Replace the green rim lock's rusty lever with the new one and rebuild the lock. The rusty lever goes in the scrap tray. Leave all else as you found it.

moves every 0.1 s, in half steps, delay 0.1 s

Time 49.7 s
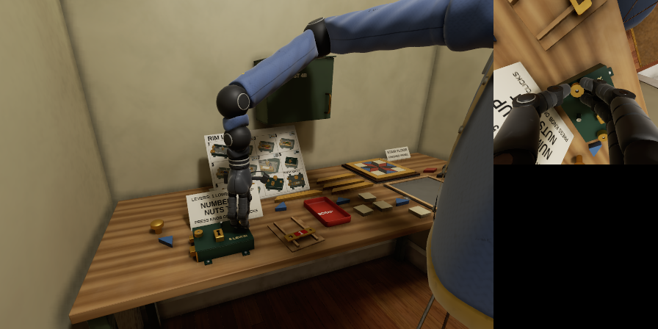C519 R492601413501600499482500402016t500479677i515516679m485519678e563466477

R498498496500402500500t500524489i500483492m500481493e489474491
R498496496500400500500t500526488i500481492m500480492
R498496496500398500500t500527487i500480491m500479491
R499496494500396500500e487472489
R499496494500396500500t500526487
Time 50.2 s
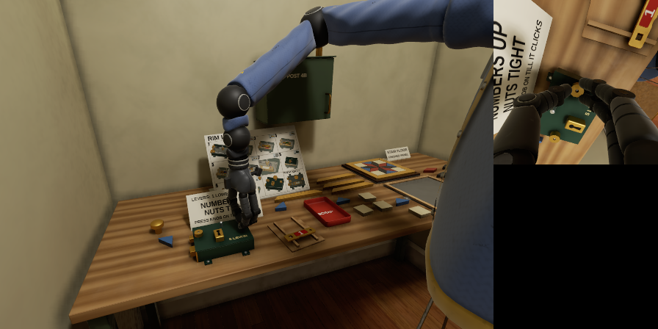C519 R491601413500600499565499424011t500482676i515515678m485516678e560459475

R499496494502398500500
R499496494500396500500e482472484
R501496494500396498500
R501496494500396498500
R501496494500396500500e484468481
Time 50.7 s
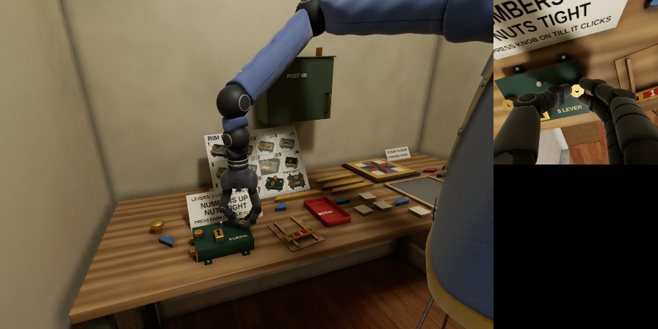C519 R491601413501600500600499508011t500482676i515515678m485516678e556450471

R503496494500396500500
R503496494500396500500
R503496494500396498500e484468481
R504494496500396498500
R504494496500396500500
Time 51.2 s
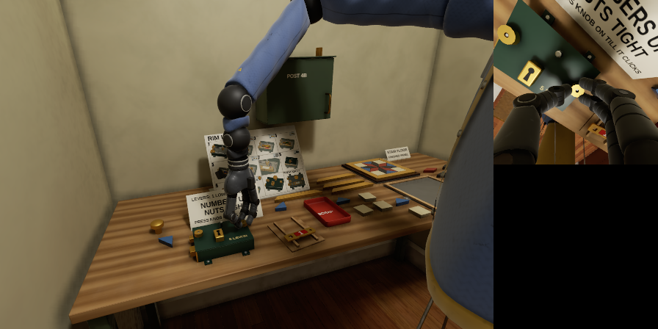C519 R491601412500600500552500585011t500482676i515515677m485516678e551441465

R504494496500398500500e486468479
R504494498500398498500
R502494498500410498500
R502494498500446500500
R502496498500482500500
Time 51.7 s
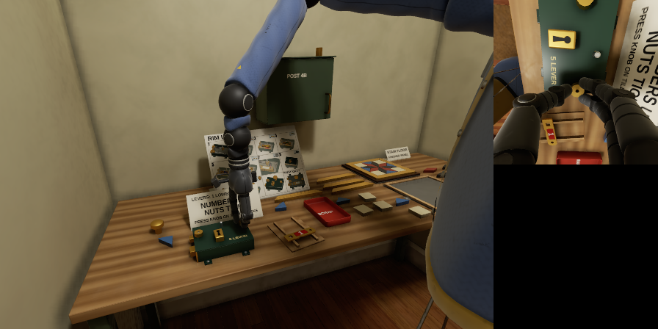C519 R492600412501600500464500593011t500482676i515515678m485516678e547433459

hold
hold
R500482496e513508513
R500468496500504500500e531516529
R506454495500524500500e551532548
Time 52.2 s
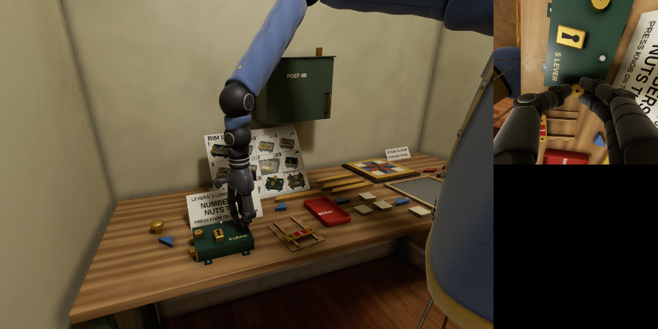C519 R492599412501600500457500590011t500482676i515515678m485516678e548432460

R510450495500548500500t500523490i500483493m500481492e550526544
R515464493500572500500t500519492i500486495m500484494
R515480491500590500500t500523490i500483493m500481492
R517496488500598500500t500526488i500481492m500479491
R517498488500598500500m500478490e516526517
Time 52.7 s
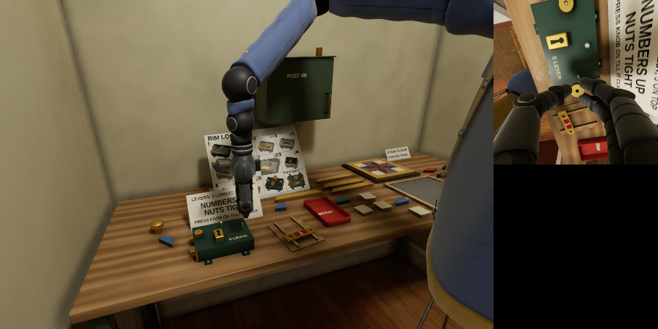C519 R495590411500600500504500600011t500482676i515515678m485516678e559437469

R519498490502598500500t500525488
R517496490502598500500
R519498490500598500500
R519500490500598500500e518530518
R519498490500598500500e515520513
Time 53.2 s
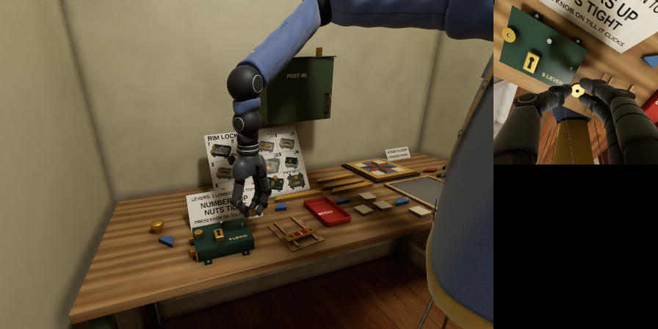C519 R499590409501600500580500559011t500483676i515515678m485516678e563444473

R519498490500600500500
R519498488500598500500
R517496488502598500500e513526513
R517498490502598500500e513520513
R517498490500598500500e515522511
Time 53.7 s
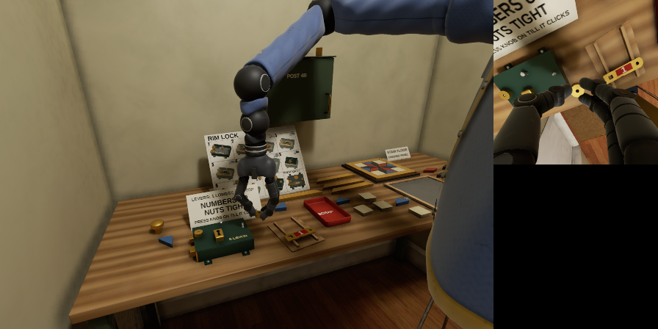C519 R504590407501600500597499474011t500483676i515515678m485516678e567450477

R519500490500600500500e517524512
R519508490500598500500e513528511
R517522490502588500500
R511554493502562500500
R506578495500534500500
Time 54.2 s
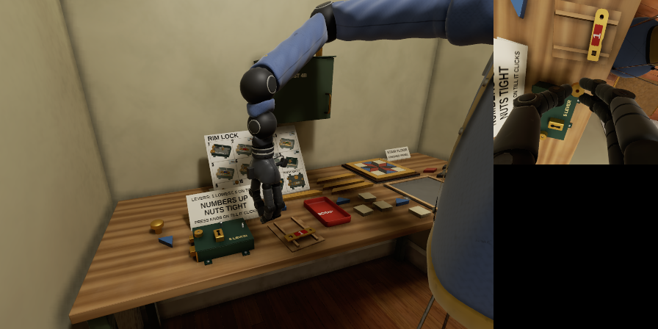C519 R509592405501600500543500409011t500483676i515515678m485516678e569457479

R504578498500514500500e494562503
R502562498
R502544496
R502526496
R502512498t500524489
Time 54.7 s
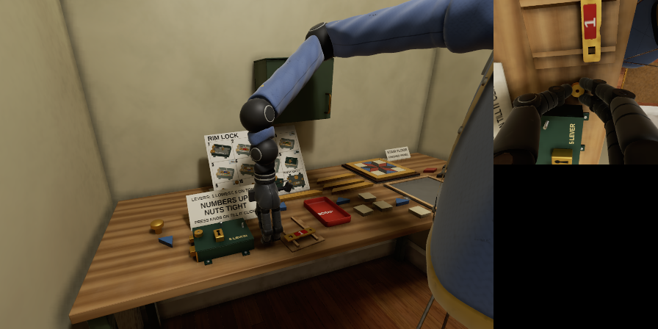C519 R510610405501600500528499404011t500483676i515515678m485516678e566471479

Rt500519492i500486494m500482492
Ri500485494
Rt500522490i500483493m500480491
Rt500515494i500489496m500487495
Rt500504499i500497499m500497499
Rt500499500i500501500m500501500
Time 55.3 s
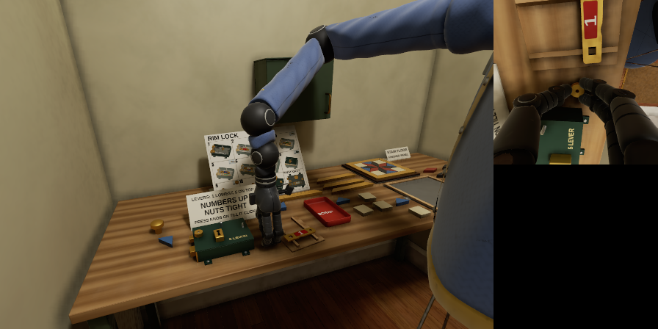C519 R510611405501600500528499404011t500482676i515515678m485516678e567472479

Rt500498500i500502500m500502500
Rt500497500i500503500m500503500
Rt500495500i500506500m500506500
Rt500492500i500509500m500509500
Rt500491500i500509500m500509500
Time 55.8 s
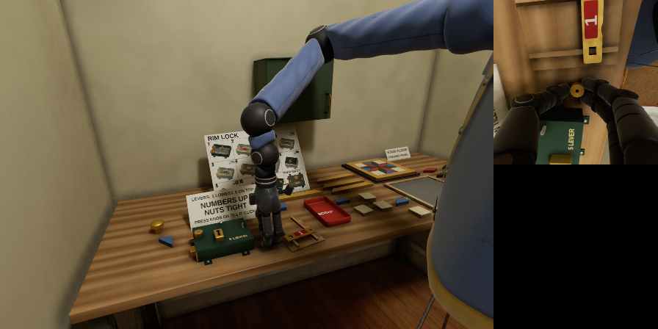C519 R510612405501600500528500404021t500477676i515520678m485521678e567472479

Rt500493500m500507500
R500494498t500494500i500505500m500506500
R500478498t500499500i500504500
R500458496t500502500i500501500m500500501
R500432496t500503500i500498500m500497500e514454505
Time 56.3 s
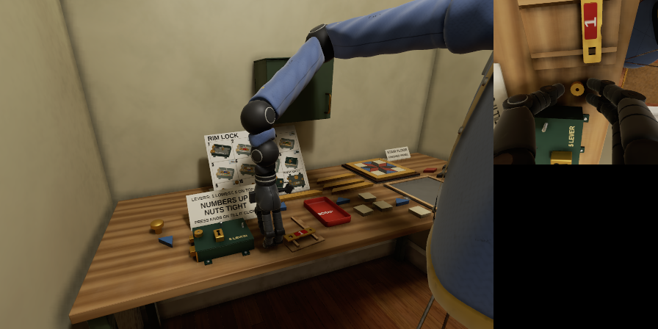C519 R510609405501600500528500404039t500469676i515529678m485530678e567471479

R494412497500508500500m500497500e514436503
R476400498500532500500e508434497
R457408496500558500500e495448490
R441444493500580500500e479482486
R429474494500596500500e466506483
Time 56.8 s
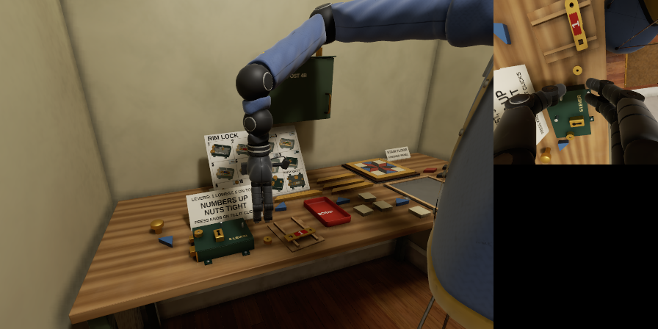C519 R504588405500600500499500400034t500471676i515527678m485528678e568457479

R425492495500604500500e458522480
R423498495500608500500e460528484
R425498493500606502500e462530483
R425498495502606502500e458530478
R425500493502606502500e460534480
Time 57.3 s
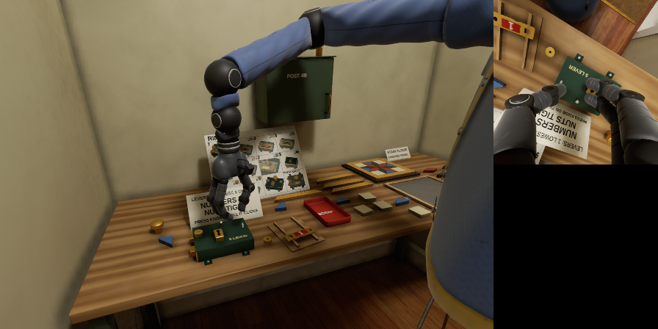C519 R484586404501600499419500442034t500471676i515527678m485528678e558460474

R423500493500608502500e462534479
R425500495500606502500e462534477
R427510495502604502500e455532470
R435530494502592502500e455516468
R449550495502574502500e459522470
